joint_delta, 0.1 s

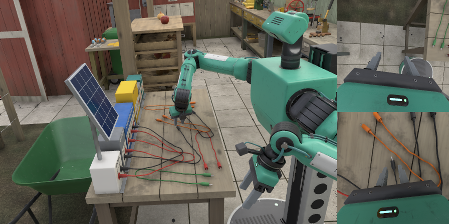R joints 95 50 -106 123 74 -101 152, 482 -293 894, 8 -42 -90, -98 -19 0, 30. L joints 129 105 -107 135 90 -87 17, 397 449 1033, 41 -11 -91, -25 -97 0, 66. Torso joints 584. Base. Camera 647 1039 1610, -8 -90 -44, -99 12 -8

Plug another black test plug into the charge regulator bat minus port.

R471508486493460527486493 B500500500
